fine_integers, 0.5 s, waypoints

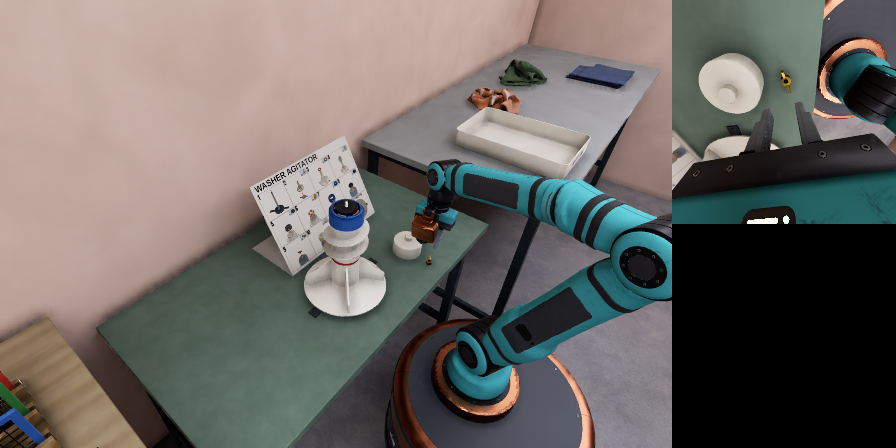R 319 -118 94, 0 14 -99, -100 -4 -1, 32. Base. Camera 28 799 921, 44 -63 -64, -82 -57 0
31946,-11762,9449,-21926,21014,1488,3176,0,0,0

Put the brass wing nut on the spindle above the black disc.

31063,-12976,1447,-23336,19520,1662,3175,-1,3,0
